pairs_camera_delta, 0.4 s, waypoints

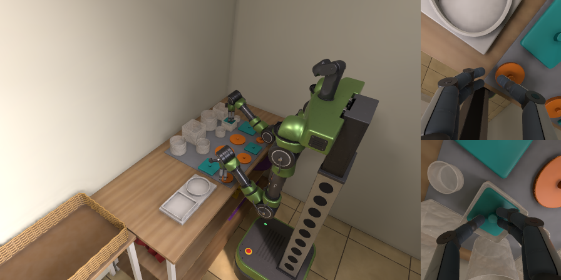R 143 -157 2007, -6 78 63, 9 63 -77, 20, tips 0 -19 145, 12 18 147, -12 18 147. L 71 203 1550, -4 78 62, 8 -62 78, 21, tips 0 19 145, 12 -18 147, -12 -18 146. Base. Camera 2009, 5 -78 -63

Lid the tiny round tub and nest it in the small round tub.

R: position x=+3 y=-11 z=-12 rotation rx=-0.2 ry=+0.2 rz=-0.4 grip=+1 thumb thumb_x=+0 thumb_y=+0 thumb_z=+0 index index_x=+0 index_y=+0 index_z=+0 middle middle_x=+0 middle_y=+0 middle_z=+0 | L: position x=+0 y=+0 z=+0 rotation rx=+0.0 ry=+0.1 rz=+0.1 grip=-1 thumb thumb_x=+0 thumb_y=-1 thumb_z=+0 index index_x=+0 index_y=+0 index_z=+0 middle middle_x=+0 middle_y=+0 middle_z=+0 | base forward=+0 left=+0 turn_left=+0.0
